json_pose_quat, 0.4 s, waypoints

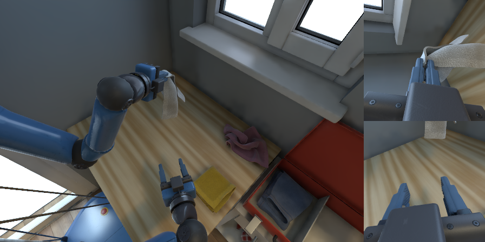R 447 -124 908, 40 86 -31, 91 -42 1, 58. L 580 65 1104, 82 37 -44, -40 -18 -90, 7. Base. Camera 327 -321 1472, 39 45 -80, 75 -66 -1
{"right": {"position": [0.447, -0.124, 0.908], "rotation": [0.315, -0.681, -0.438, -0.496], "gripper": 0.058}, "left": {"position": [0.580, 0.065, 1.104], "rotation": [0.444, -0.714, 0.460, -0.286], "gripper": 0.007}, "base": [0.000, 0.000, 0.000]}

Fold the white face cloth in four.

{"right": {"position": [0.446, -0.107, 0.909], "rotation": [0.303, -0.688, -0.410, -0.516], "gripper": 0.061}, "left": {"position": [0.580, 0.065, 1.105], "rotation": [0.445, -0.713, 0.459, -0.286], "gripper": 0.005}}
